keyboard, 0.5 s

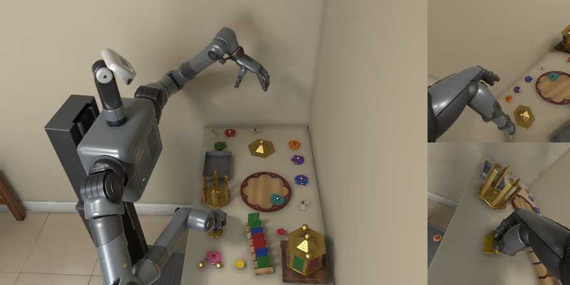R -77 1248 872, 1 100 0, 46 0 89, 4, tips 16 36 124, 24 58 125, 6 56 124, -13 41 60. L 98 864 1291, 0 100 0, -98 0 20, 96, tips 17 13 122, 29 -106 123, 6 -107 125, -18 -107 121. Base. Camera 2050, -4 67 74, 100 6 0

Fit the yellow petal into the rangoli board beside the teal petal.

R> d52 r55 w35 i2 e4 l1 x4 ring 0 1 -2
